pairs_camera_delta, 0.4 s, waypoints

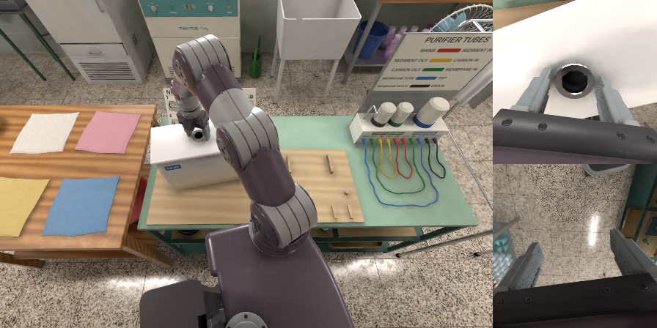R 418 517 332, 0 50 86, -24 -84 49, 94. L -182 -112 879, 1 50 86, 96 24 -15, 63. Base. Head 76 60. Camera 998, 0 -50 -86

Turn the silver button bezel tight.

R: position x=+0 y=+0 z=+0 rotation rx=+0.1 ry=+0.0 rz=+0.0 | L: position x=-1 y=+0 z=+0 rotation rx=-0.5 ry=-17.1 rz=-29.5 | base forward=+0 left=+0 turn_left=+0.0
